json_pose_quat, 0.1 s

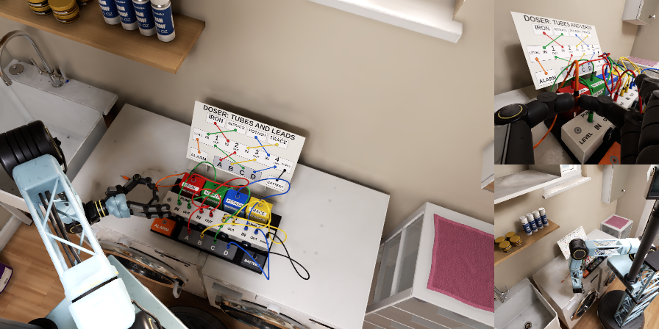R 430 405 166, 91 -41 -5, -41 -91 2, 3, tips 0 -15 158, 30 95 176, 0 12 161, -30 95 177. Base. Camera 169 -161 1401, 39 28 -88, 64 -76 5
{"arm": {"position": [0.430, 0.405, 0.166], "rotation": [0.152, 0.710, -0.147, 0.672], "gripper": 0.003, "thumb": [0.000, -0.015, 0.158], "index": [0.030, 0.095, 0.176], "middle": [0.000, 0.012, 0.161], "ring": [-0.030, 0.095, 0.177]}, "base": [0.000, 0.000, 0.000]}

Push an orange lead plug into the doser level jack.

{"arm": {"position": [0.444, 0.387, 0.125], "rotation": [0.154, 0.709, -0.148, 0.672], "gripper": 0.000, "thumb": [0.000, 0.000, 0.148], "index": [0.030, 0.094, 0.176], "middle": [0.000, -0.012, 0.144]}}
